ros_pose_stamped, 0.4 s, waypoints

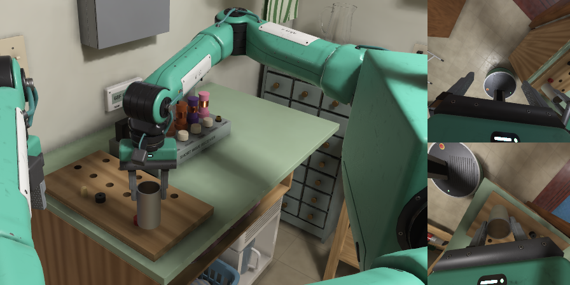R 515 -151 1036, 0 0 -100, 96 29 0, 50. L 623 136 1164, 0 0 -100, 0 -100 0, 110. Base. Camera 310 555 1572, 9 -87 -49, -99 -14 6
right_pose: {position: {x: 0.5155, y: -0.1515, z: 1.0362}, orientation: {x: -0.597, y: -0.802, z: 0.000, w: 0.001}}
right_gripper: {position: 0.0502}
left_pose: {position: {x: 0.6226, y: 0.1364, z: 1.1644}, orientation: {x: -1.000, y: 0.000, z: 0.001, w: 0.000}}
left_gripper: {position: 0.1100}
base: {forward: 0.0000, left: 0.0000, turn_left: 0.000}

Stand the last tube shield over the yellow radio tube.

right_pose: {position: {x: 0.5322, y: -0.2347, z: 1.0866}, orientation: {x: -0.597, y: -0.802, z: 0.000, w: 0.001}}
right_gripper: {position: 0.0449}
left_pose: {position: {x: 0.6223, y: 0.1355, z: 1.1648}, orientation: {x: -1.000, y: 0.000, z: 0.000, w: 0.000}}
